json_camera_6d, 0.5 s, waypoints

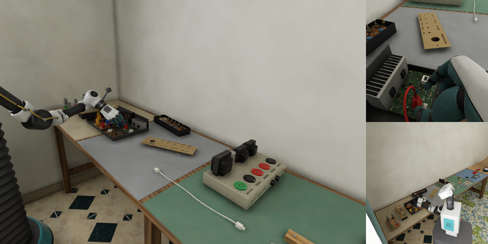R -370 -2 1239, 40 63 67, 70 26 -66, 17, tips 15 24 124, 15 70 125, 7 42 71, -10 40 64, -22 39 58. Base. Camera 522, 5 -93 -35
{"arm": {"position": [-0.370, -0.002, 1.239], "rotation": [0.591, -0.734, 0.334, 0.700, 0.262, -0.664], "gripper": 0.017, "thumb": [0.015, 0.024, 0.124], "index": [0.015, 0.070, 0.125], "middle": [0.007, 0.042, 0.071], "ring": [-0.010, 0.040, 0.064], "little": [-0.022, 0.039, 0.058]}, "base": [0.000, 0.000, 0.000]}

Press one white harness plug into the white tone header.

{"arm": {"position": [-0.387, -0.066, 1.195], "rotation": [0.592, -0.733, 0.335, 0.700, 0.262, -0.664], "gripper": 0.017, "thumb": [0.015, 0.023, 0.124], "index": [0.015, 0.069, 0.125], "middle": [0.007, 0.043, 0.074], "ring": [-0.010, 0.040, 0.066], "little": [-0.021, 0.039, 0.059]}, "base": [0.000, 0.000, 0.000]}
